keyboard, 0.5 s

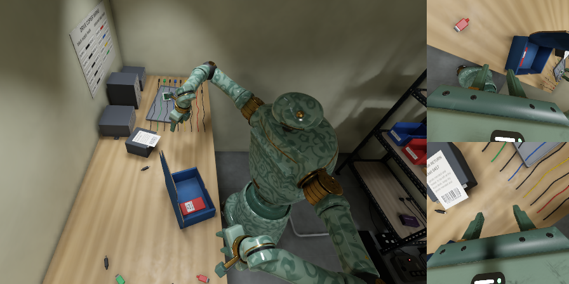R -104 741 796, -21 97 11, 47 0 88, 64. L 105 725 242, -33 86 40, -35 -50 79, 40. Base. Camera 1714, 8 73 68, 99 -10 0

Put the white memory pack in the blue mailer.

R> a38 r1 w128 i1 e16
